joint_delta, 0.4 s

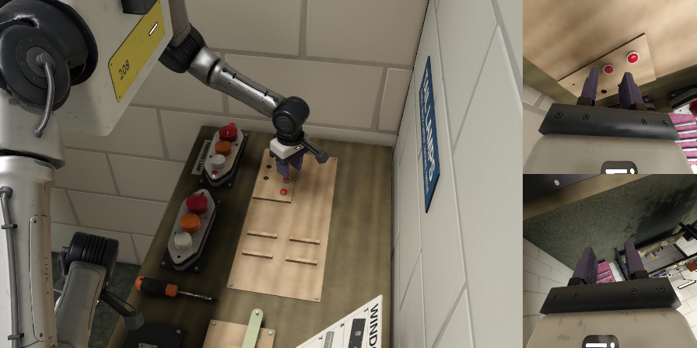R joints 28 53 -122 132 -156 87 103, -3 -282 186, -29 -32 -90, 7 -95 31, 44. L joints -14 28 -15 95 23 -74 -23, 285 327 66, 0 -1 -100, -63 -78 0, 34. Torso joints 693. Camera 423 -656 1010, -15 70 -70, 98 20 -1

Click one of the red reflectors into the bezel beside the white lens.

L496454549479472495616500
